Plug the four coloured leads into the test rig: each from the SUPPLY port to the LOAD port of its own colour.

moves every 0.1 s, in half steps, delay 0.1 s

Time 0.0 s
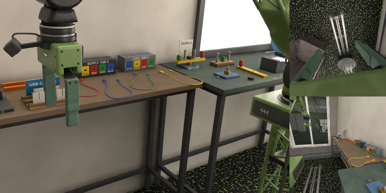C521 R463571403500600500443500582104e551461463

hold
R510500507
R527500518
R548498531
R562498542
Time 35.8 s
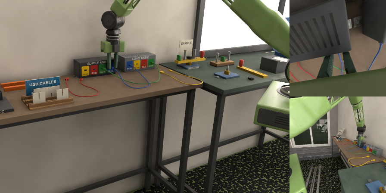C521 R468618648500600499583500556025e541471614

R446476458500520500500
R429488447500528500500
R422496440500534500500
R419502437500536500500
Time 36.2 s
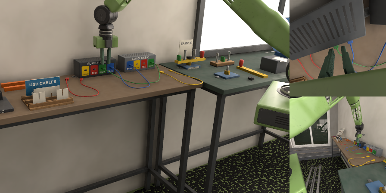C521 R458612640500600500590500544021e538472607

R422502440500536500500
R426508444500534500500
R436516451500528503500
R449522460500520503500
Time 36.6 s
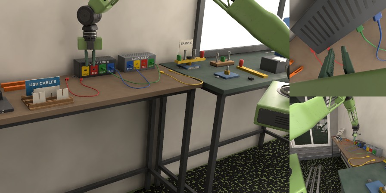C521 R442613628501600500598499519021e529479599

R467520474500512500500
R481514488500504500500
hold
hold
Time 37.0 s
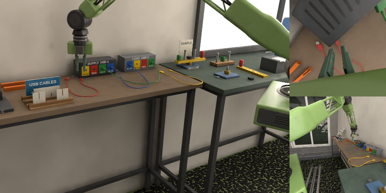C521 R434617622501600500600499509021e523485596

hold
hold
hold
R501500501
hold
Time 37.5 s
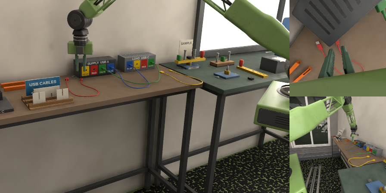C521 R434617622500600500600500509021e523485596

hold
R499500501
hold
R500502500
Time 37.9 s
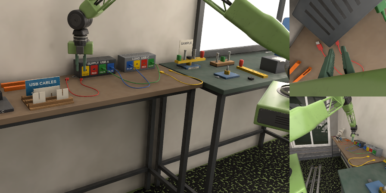C521 R434616622500600500600500509021e524485596

R500516500
R500536500
R500548500
R500548500
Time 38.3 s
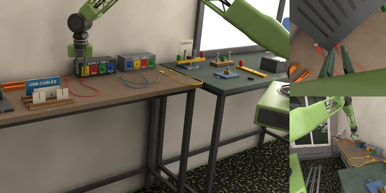C521 R434622622500600500600500509021e522487596

R500536500
R500528500
R500514500
hold
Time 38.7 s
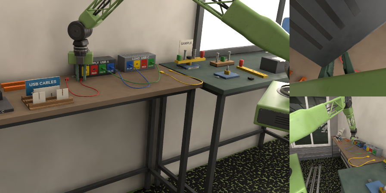C521 R434629622500600500600500509021e520491597

R500502500500500500490
R500502500500500500490
R500502500500500500481
hold
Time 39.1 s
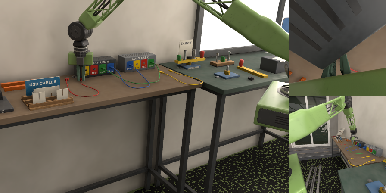C521 R434629622500600500600500509012e519492597

hold
hold
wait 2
R503482500
R507464498
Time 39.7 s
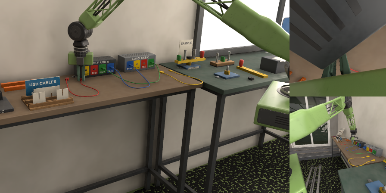C521 R434629622500600500600500509011e519492597

R511440503
R516428509
R536426523
R558438535500498500500
